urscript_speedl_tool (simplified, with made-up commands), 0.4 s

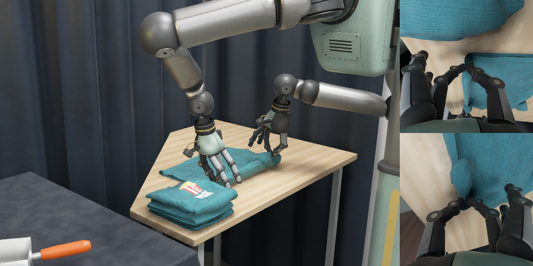R 249 540 1598, -12 99 12, -65 -17 74, 0, tips 0 -11 145, 23 77 145, 0 6 147, -23 77 145. L 49 551 1384, 19 98 8, -67 7 74, 0, tips 0 10 145, 23 -78 146, 0 -7 149, -23 -77 145. Base. Camera 1353, 0 29 96, 100 -1 0

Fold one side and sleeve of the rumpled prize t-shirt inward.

right: speedl(in_tool([0.009, 0.085, 0.008, -0.02, 0.04, -0.19]), a=5)
right: rq_move(255)
right: set_thumb([0.000, 0.000, 0.000])
right: set_index([0.000, 0.000, 0.000])
right: set_middle([0.000, 0.000, 0.000])
right: set_ring([0.000, 0.000, 0.000])
left: speedl(in_tool([0.005, 0.057, -0.008, 0.00, 0.00, 0.00]), a=5)
left: rq_move(255)
left: set_thumb([0.000, 0.000, 0.000])
left: set_index([0.000, 0.000, 0.000])
left: set_middle([0.000, 0.000, 0.000])
left: set_ring([0.000, 0.000, 0.000])
set_base([0.000, 0.000, 0.000])
